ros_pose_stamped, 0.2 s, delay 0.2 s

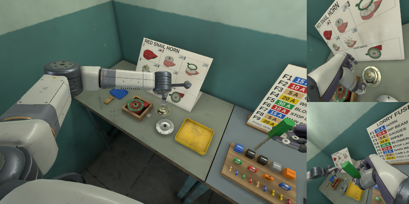R 475 -221 261, 8 95 -31, 100 -8 0, 11, tips 15 28 124, 15 64 125, 7 45 63, -10 43 56, -22 42 51. L 614 198 99, -1 0 -100, -92 -39 1, 46, tips 15 -5 122, 15 -88 122, 6 -44 75, -10 -40 66, -22 -39 59. Base. Head 24 48. Camera 122 32 645, 61 27 -74, 41 -91 0
right_pose: {position: {x: 0.4747, y: -0.2207, z: 0.2611}, orientation: {x: -0.596, y: -0.547, z: -0.431, w: 0.399}}
right_gripper: {position: 0.0114}
right_thumb: {thumb_x: 0.0148, thumb_y: 0.0281, thumb_z: 0.1238}
right_index: {index_x: 0.0151, index_y: 0.0640, index_z: 0.1251}
right_middle: {middle_x: 0.0069, middle_y: 0.0450, middle_z: 0.0632}
right_ring: {ring_x: -0.0100, ring_y: 0.0431, ring_z: 0.0559}
right_little: {little_x: -0.0220, little_y: 0.0420, little_z: 0.0505}
left_pose: {position: {x: 0.6142, y: 0.1976, z: 0.0991}, orientation: {x: 0.835, y: -0.550, z: -0.003, w: 0.001}}
left_gripper: {position: 0.0459}
left_thumb: {thumb_x: 0.0147, thumb_y: -0.0048, thumb_z: 0.1217}
left_index: {index_x: 0.0146, index_y: -0.0877, index_z: 0.1220}
left_middle: {middle_x: 0.0058, middle_y: -0.0439, middle_z: 0.0748}
left_ring: {ring_x: -0.0097, ring_y: -0.0404, ring_z: 0.0661}
left_little: {little_x: -0.0215, little_y: -0.0392, little_z: 0.0594}
base: {forward: 0.0000, left: 0.0000, turn_left: 0.000}
head: {pan: 0.420, tilt: 0.838}

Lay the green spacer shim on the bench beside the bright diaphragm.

right_pose: {position: {x: 0.4744, y: -0.2204, z: 0.2615}, orientation: {x: -0.596, y: -0.548, z: -0.431, w: 0.399}}
right_gripper: {position: 0.0000}
right_thumb: {thumb_x: 0.0161, thumb_y: 0.0402, thumb_z: 0.1204}
right_index: {index_x: 0.0170, index_y: 0.0518, index_z: 0.1217}
right_middle: {middle_x: 0.0069, middle_y: 0.0451, middle_z: 0.0632}
right_ring: {ring_x: -0.0101, ring_y: 0.0433, ring_z: 0.0558}
right_little: {little_x: -0.0216, little_y: 0.0421, little_z: 0.0504}
left_pose: {position: {x: 0.6000, y: 0.2510, z: 0.1173}, orientation: {x: 0.791, y: -0.611, z: -0.003, w: 0.000}}
left_gripper: {position: 0.0201}
left_thumb: {thumb_x: 0.0171, thumb_y: -0.0235, thumb_z: 0.1061}
left_index: {index_x: 0.0168, index_y: -0.0698, index_z: 0.1074}
left_middle: {middle_x: 0.0061, middle_y: -0.0430, middle_z: 0.0754}
left_ring: {ring_x: -0.0098, ring_y: -0.0404, ring_z: 0.0662}
left_little: {little_x: -0.0208, little_y: -0.0388, little_z: 0.0595}
head: {pan: 0.418, tilt: 0.837}
